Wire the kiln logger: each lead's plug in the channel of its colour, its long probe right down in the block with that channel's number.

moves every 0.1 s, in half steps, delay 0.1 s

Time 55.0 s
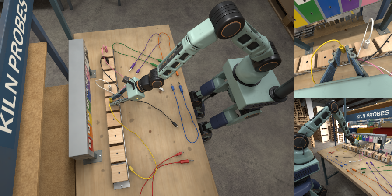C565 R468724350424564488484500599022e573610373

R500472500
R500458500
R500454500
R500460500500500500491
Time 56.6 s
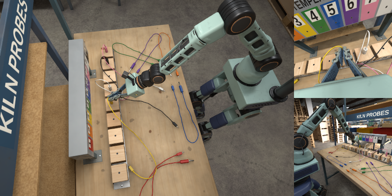C565 R467713350422562488484500599003e577605373

R498558498
R496562498
R498558498
R498552500501500488506
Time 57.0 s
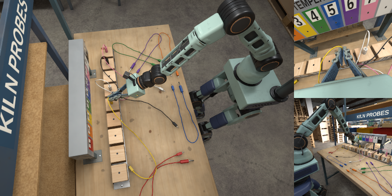C565 R467714350421560487484500599003e576606373

R500544500
R498514500502500494520
R502508500
R506502500500500496513
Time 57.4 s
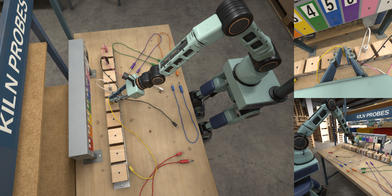C565 R468716350423563488484500599020e576606373

R510492502
R512486503
R506486502
hold
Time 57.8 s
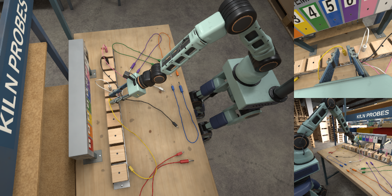C565 R470714350424564488484500599030e578604373

hold
hold
hold
R500498500
R500496500
